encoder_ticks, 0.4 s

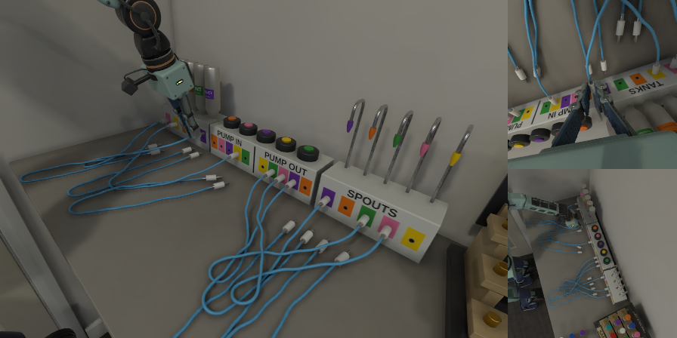R joints -45 30 -40 107 33 30 -11, 586 117 956, 37 3 -93, 3 100 5, 12. Torso joints 335. Base. Camera 220 -419 1227, 65 56 -52, 68 -74 6
1536,2388,1593,3268,2421,2394,1921,12,335,0,0,2048

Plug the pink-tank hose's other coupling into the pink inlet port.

1641,2394,1640,3277,2431,2369,1810,0,335,0,0,2048
